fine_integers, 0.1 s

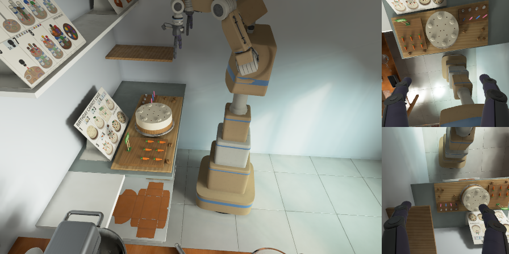R 388 -120 1426, 0 0 -100, 0 100 0, 126, tips 0 -74 146, 0 74 147. L 404 166 1390, 0 0 -100, 0 -100 0, 126, tips 0 75 146, 0 -74 147. Base. Camera 126 1455 1893, 11 -77 -62, -99 -17 3
38791,-11973,142640,-5,31378,26,12610,0,-7438,14612,0,7362,14674,40419,16582,139031,31402,11,-45,12610,0,7455,14602,0,-7405,14655,0,0,0

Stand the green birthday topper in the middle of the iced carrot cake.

38925,-11860,142697,2,31381,31,12610,0,-7436,14613,0,7360,14675,40495,16663,139034,31403,0,-42,12610,0,7455,14602,0,-7405,14655,3215,4306,-913
